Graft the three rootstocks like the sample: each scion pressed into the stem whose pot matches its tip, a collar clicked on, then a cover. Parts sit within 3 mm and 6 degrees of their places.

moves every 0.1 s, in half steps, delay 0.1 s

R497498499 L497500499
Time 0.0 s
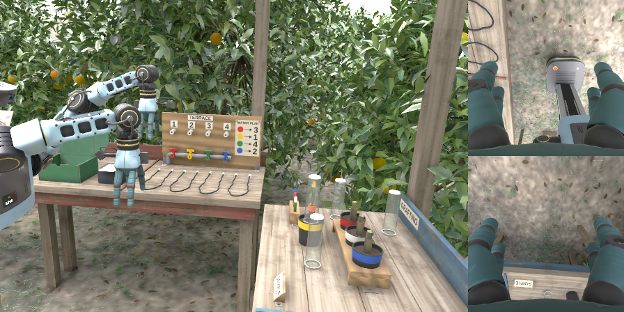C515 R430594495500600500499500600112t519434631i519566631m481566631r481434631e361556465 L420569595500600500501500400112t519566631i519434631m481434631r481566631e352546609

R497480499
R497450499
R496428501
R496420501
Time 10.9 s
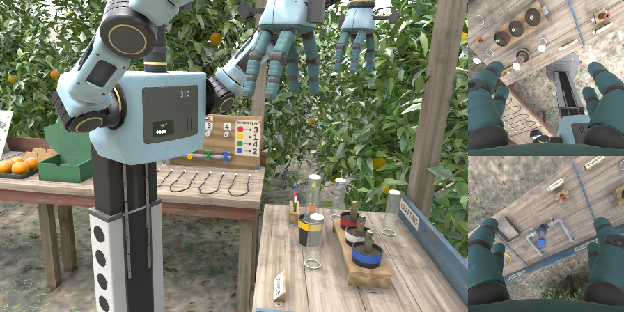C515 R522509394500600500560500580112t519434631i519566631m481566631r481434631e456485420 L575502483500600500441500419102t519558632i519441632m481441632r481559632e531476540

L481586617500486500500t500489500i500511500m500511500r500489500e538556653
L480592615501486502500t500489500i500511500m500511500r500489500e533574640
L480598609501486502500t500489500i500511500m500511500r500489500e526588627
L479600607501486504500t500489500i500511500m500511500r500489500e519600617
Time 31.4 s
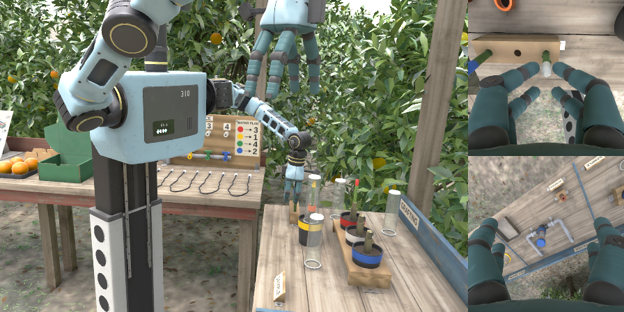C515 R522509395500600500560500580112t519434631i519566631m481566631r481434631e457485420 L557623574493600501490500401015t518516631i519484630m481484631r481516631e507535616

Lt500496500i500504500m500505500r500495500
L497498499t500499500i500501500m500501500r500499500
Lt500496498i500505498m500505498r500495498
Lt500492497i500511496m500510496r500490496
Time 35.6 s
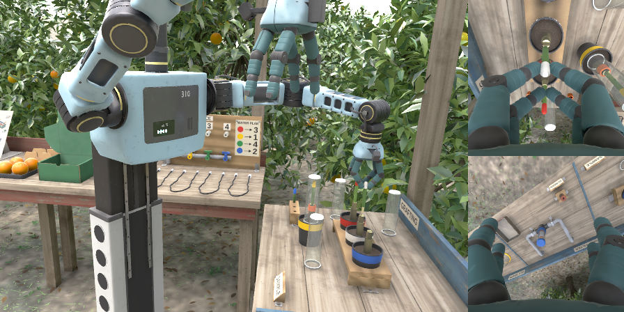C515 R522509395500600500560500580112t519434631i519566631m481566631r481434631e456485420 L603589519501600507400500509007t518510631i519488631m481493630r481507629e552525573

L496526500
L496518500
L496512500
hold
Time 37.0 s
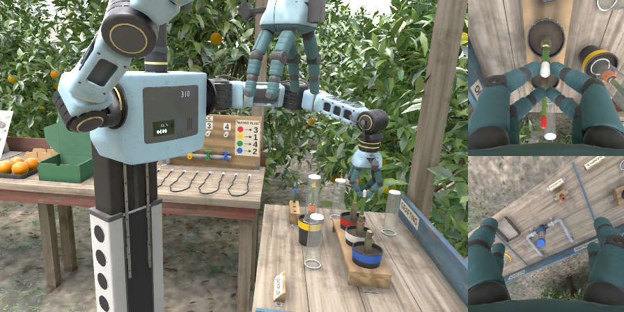C515 R522509395500600500560500580112t519434631i519566631m481566631r481434631e456485420 L603595519501600506400501509008t518511631i519487631m481493629r481507629e552527573

L498506501t500515500i500485500m500485501r500515501
L497514499t500512500i500490500m500485501r500515501
L495532493494500500500m500488501r500512501
L495550487488500502500r500507501
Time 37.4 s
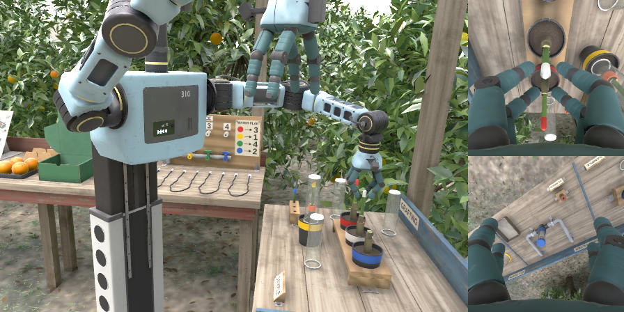C515 R522509395500600500560500580112t519434631i519566631m481566631r481434631e456485420 L603596519501600507400501509030t518523631i519477631m481482630r481518630e552528572

L495566487488500502500
L497572493492500501500
L497564497
L497550499
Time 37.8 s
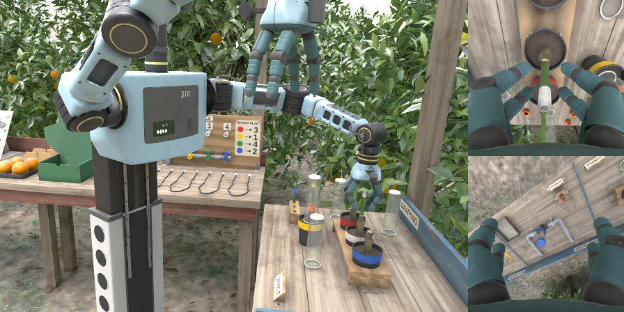C515 R522509395500600500560500580112t519434631i519566631m481566631r481434631e456485420 L603605517500600501400499509034t518525631i519475631m481476631r481525631e553531571

L496536500
L496528500
L496520501
L496522501
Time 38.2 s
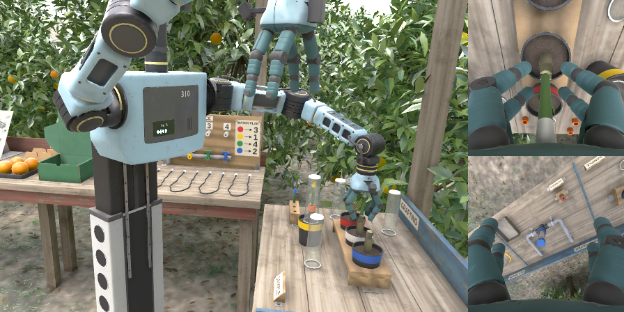C515 R522509395500600500560500580112t519434631i519566631m481566631r481434631e456485420 L603613517500600500400500509034t518525631i519475631m481476631r481525631e553534570

hold
hold
hold
hold
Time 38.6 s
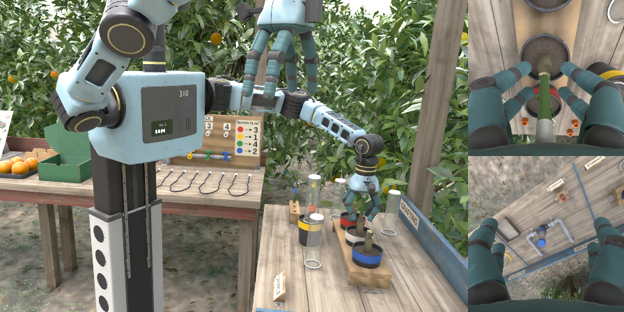C515 R521509395500600500560500580112t519434631i519566631m481566631r481434631e457485420 L603613517500600499400500509034t518525631i519475631m481476631r481525631e553534570

hold
L500484504t500499500i500502500m500501500r500497500e502486499
L500446504t500495499i500507499m500507499r500492498
L499402503t500499500i500502500m500501500r500498500
L495366504t500495499i500507498m500507499r500493498
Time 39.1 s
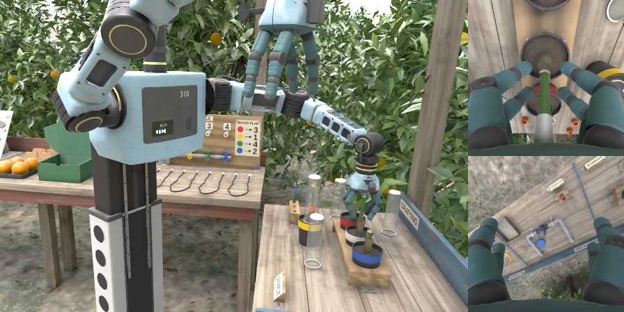C515 R522509395500600500560500580112t519434631i519566631m481566631r481434631e457486420 L603611517500600500400500509032t518524631i519476631m481477630r481523631e553532570

L483358517502488499500t500499500i500501500m500501500r500499500
L472366534502474499500t500495499i500507498m500507498r500493498
L458400568503458501500t500499500i500501500m500501500r500499500
L444438599503448501500t500501501i500498501m500498501r500503501
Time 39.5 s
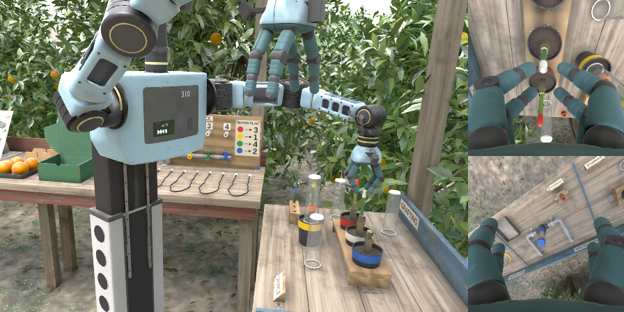C515 R522509395500600500560500580112t519434631i519566631m481566631r481434631e456485420 L602589519501600500400501503024t518521630i519481630m481481630r481518630e551526577

L433470620503440503500
L426490630503438503500
L424504630503436503500
L423512628503436503500
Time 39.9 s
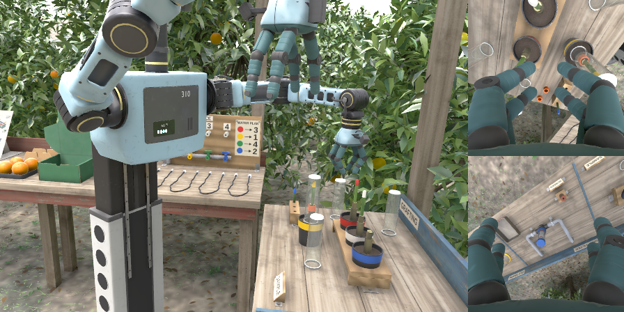C515 R523509395500600500560500580112t519434631i519566631m481566631r481434631e457485420 L592581537500600501404500471025t518521631i519480631m481480631r481520631e540526594

L422522627503436503500
L425530628503438503500e392524570
L427538627503438503500m500499500e392524559
L426544625504438505500e390524549
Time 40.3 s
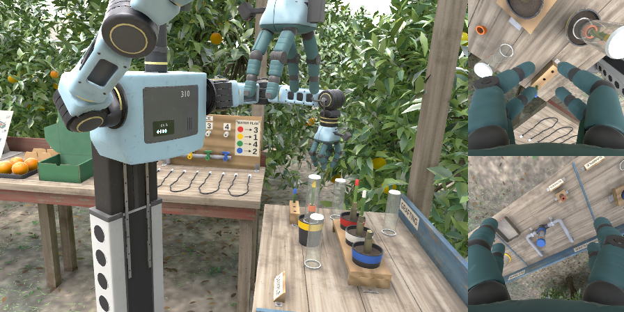C515 R522509395500600500560500580112t519434631i519566631m481566631r481434631e457485420 L580585559499600502421500438026t518521631i519479631m481479631r481521631e523529609

L427554621504436505500e391514540
L429562615501436504500e396510530
L437576608501438504500e409508520
L441588598501438504500e427510511
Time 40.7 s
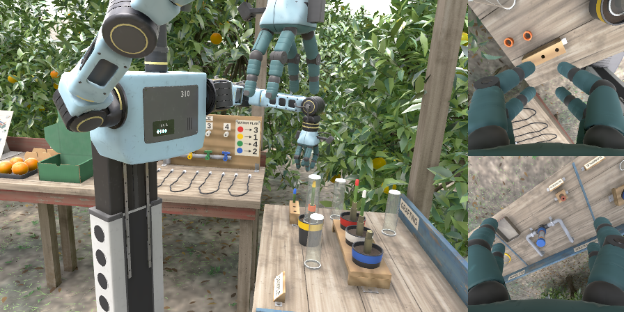C515 R522509395500600500560500580112t519434631i519566631m481566631r481434631e457486420 L568594580496600502449500414026t518521631i519479631m481479631r481521631e503533617

L454604576503442503500e455512505
L467614553503448501500e483514500
L481608529503466501500e506514498
L492590512
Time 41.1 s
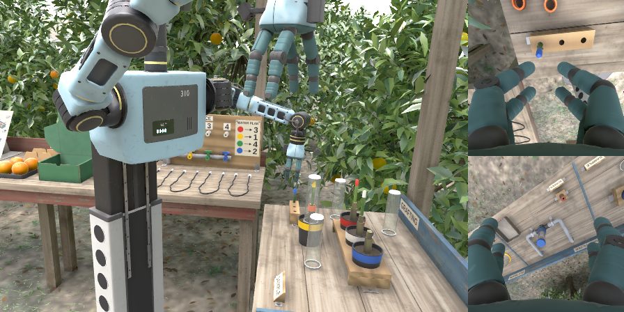C515 R522509395500600500560500580112t519434631i519566631m481566631r481434631e457485420 L560611594493600501482500402026t518521631i519479631m481479631r481521631e494535618

L495556504
hold
hold
L497498499
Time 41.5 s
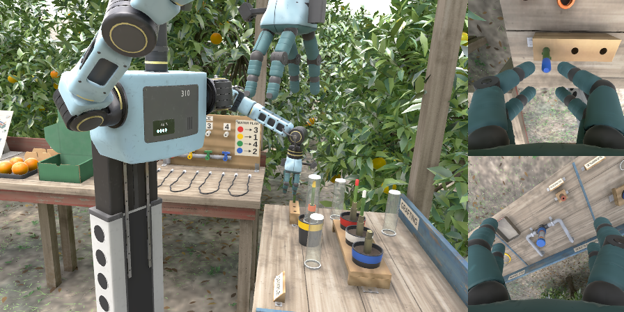C515 R522509395500600500560500580112t519434631i519566631m481566631r481434631e456485420 L559623596493600501489500401026t518521631i519479631m481479631r481521631e496536618

hold
hold
hold
L502498499
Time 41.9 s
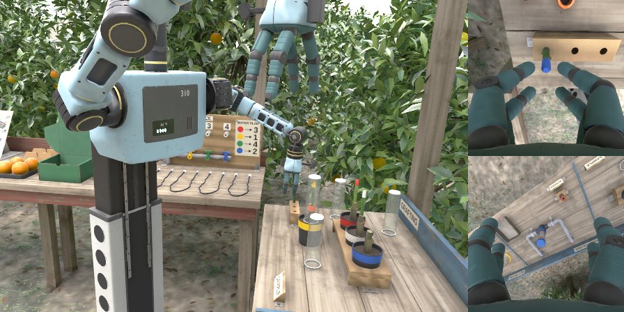C515 R522509395500600500560500580112t519434631i519566631m481566631r481434631e456485420 L559623596493600501489500401026t518521631i519479631m481479631r481521631e497536618

L504498499
hold
hold
hold
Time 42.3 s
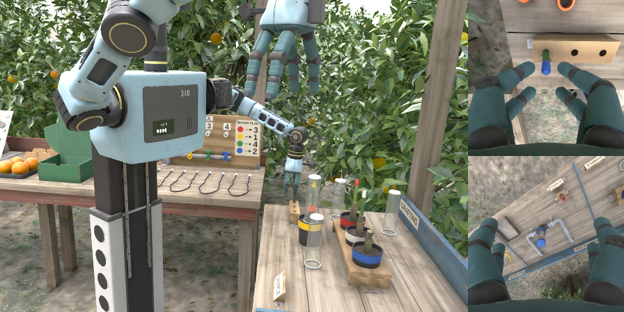C515 R522509395500600500560500580112t519434631i519566631m481566631r481434631e456485420 L560623596493600501489500401026t518521631i519479631m481479631r481521631e497536617

hold
L498500501t500489500i500511500m500511500r500489500
L498504501t500497499i500504499m500504499r500496499
Lt500496500i500503500m500503500r500497500
Lt500495500i500505500m500505500r500496500
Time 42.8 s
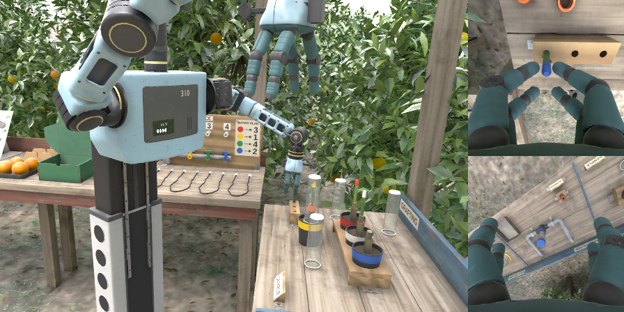C515 R522509395500600500560500580112t519434631i519566631m481566631r481434631e456485420 L560623596493600501489500401015t518515631i519484631m481484631r481516631e498536617

Lt500496501i500503501m500504501r500497501
Lt500495500i500504500r500496500
Lt500498500i500501500m500501500r500499500
L497498499t500495498i500506498m500506498r500494498
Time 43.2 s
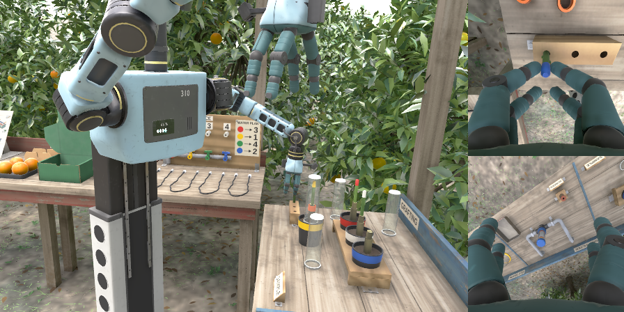C515 R522509395500600500560500580112t519434631i519566631m481566631r481434631e456485420 L560624596493600501489500401009t518512632i519487631m481487631r481513631e498536617

Lt500492496i500512495m500511495r500489495
Lt500490495i500515493m500513493r500487494
Lt500492496m500510495
Lt500491497i500515494r500492497
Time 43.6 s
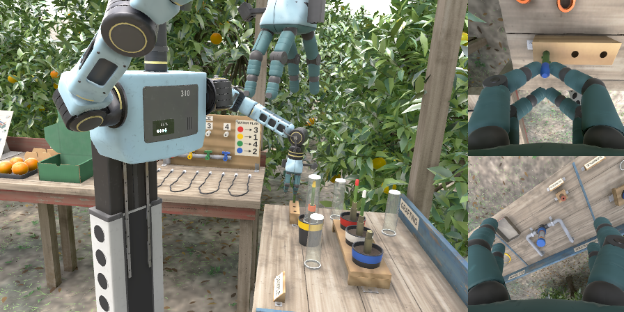C515 R522509395500600500560500580112t519434631i519566631m481566631r481434631e456485420 L560624596493600501489500401006t518510630i519488631m481494628r481506628e498536617

Lm500508497
hold
L497478499
L497442499
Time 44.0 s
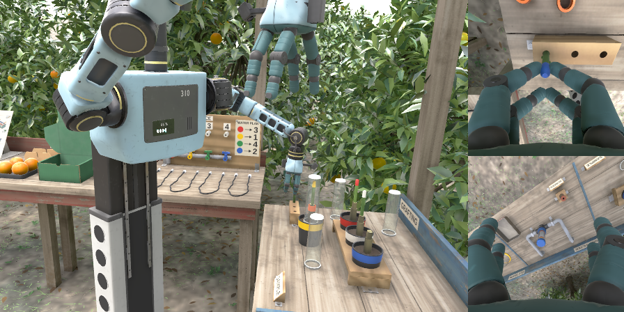C515 R522509395500600500560500580112t519434631i519566631m481566631r481434631e456485420 L560624596493600501489500401006t518510631i519488631m481494629r481506629e498536617

L497400499500502500500e470490505
L499368496500506500500e470488505
L507362474500518500500e488492502
L521374438500536500500t500492496i500514494m500507497r500494497e529492497
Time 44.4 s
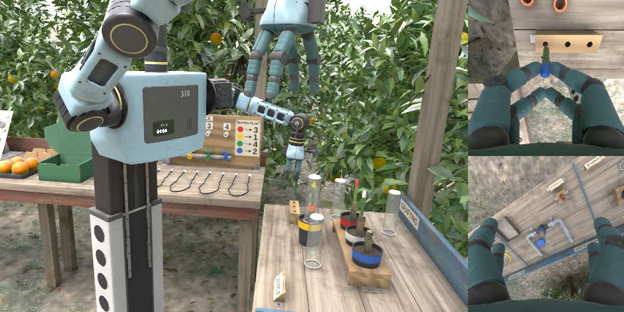C515 R522509395500600500560500580112t519434631i519566631m481566631r481434631e457485420 L560607595494600501487500401006t518510631i519488631m481494629r481506629e493534618

L536398400500550500500i500513494
L547420377501560502500t500492497m500506497
L552436362501562502500t500492497i500514494m500507497r500493497
L552448358501562502500i500515493m500508496r500492496
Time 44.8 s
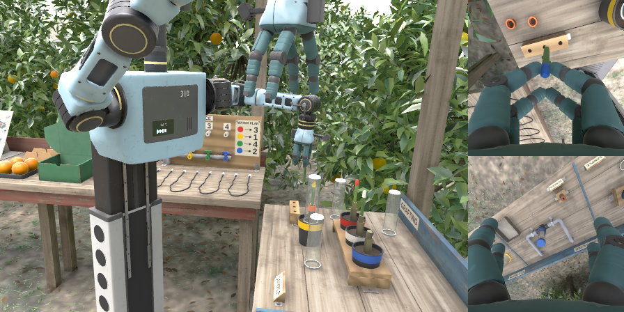C515 R522509395500600500560500580112t519434631i519566631m481566631r481434631e457485420 L567590579494600503459501409006t518510631i519488631m481494629r481506629e501532617

L551456356498560501500t500491496
L551460354497560499500
L553466353497560499500
L554468352497560499500
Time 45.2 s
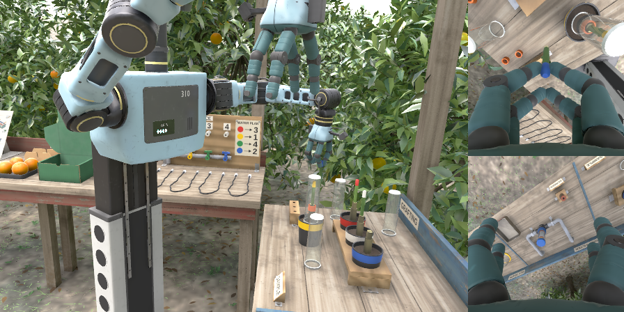C515 R522509395500600500560500580112t519434631i519566631m481566631r481434631e457485420 L575583558494600505433500426006t518510631i519489631m481494629r481506629e523529609

L554474351499560498500
L554476351499560498500e596476383
L554480351499560498500e586470372
L554482352497560499500e574472364
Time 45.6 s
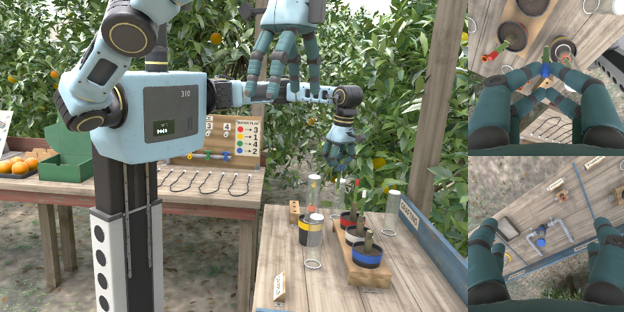C515 R522509395500600500560500580112t519434631i519566631m481566631r481434631e456485420 L586578529496600507409500458006t518510631i519489631m481494629r481506629e542526591

L554486352497560499500
L553490355499560498500
L548500368499554496500
L539510391499546496500
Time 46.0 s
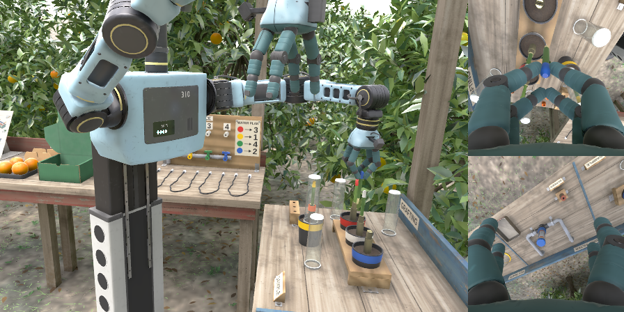C515 R522509395500600500560500580112t519434631i519566631m481566631r481434631e457485420 L594576507498600508401499488006t518510631i519489631m481494629r481506629e553522568

L527514425497532497500
L515510460
hold
L502500499499502498500
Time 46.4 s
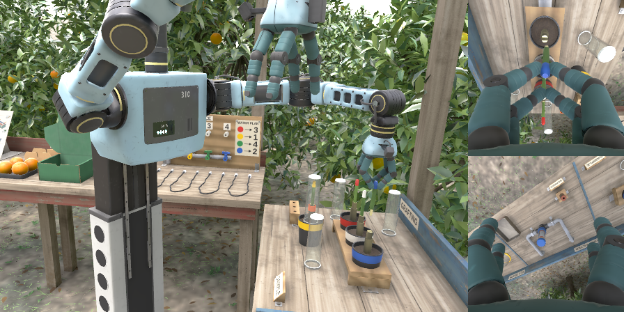C515 R522509395500600500560500580112t519434631i519566631m481566631r481434631e456485420 L600578492500600507400499510006t518510631i519489631m481494629r481506629e556522551

L499498503499502498500
hold
hold
L497528499500500496500
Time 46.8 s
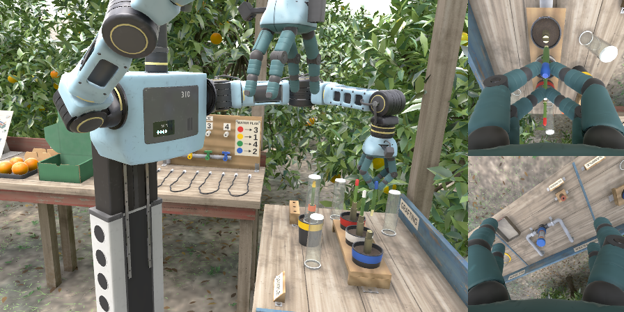C515 R522509395500600500560500580112t519434631i519566631m481566631r481434631e457485420 L600578492501600507401500511006t518510631i519489631m481494629r481506629e556522551

L497556499
L496564500500502496500
L496552500
L496540500
